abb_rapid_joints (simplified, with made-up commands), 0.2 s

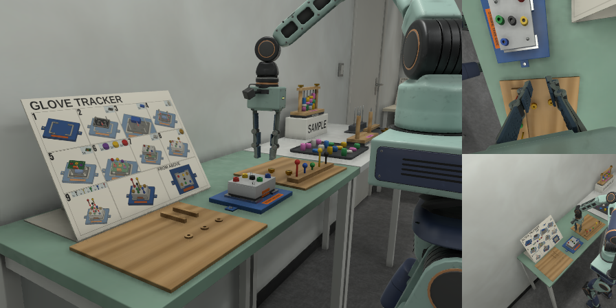R joints 60 48 54 111 -51 49 -76, 461 -145 917, -1 2 -100, 99 13 0, 33. Torso joints 407. Base. Camera -53 812 1147, 54 -82 -22, -83 -55 1
MoveAbsJ [60.3,48.0,54.0,111.2,-50.9,49.5,-76.0], v10, fine, tool0;
g_MoveTo 33.5;
Set_torso [407.5];
Set_base [0.0,0.0,0.0];

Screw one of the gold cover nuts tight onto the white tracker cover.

MoveAbsJ [62.9,52.8,53.0,104.2,-53.1,52.1,-85.1], v300, fine, tool0;
Set_torso [406.1];
Set_base [0.0,-0.1,0.0];
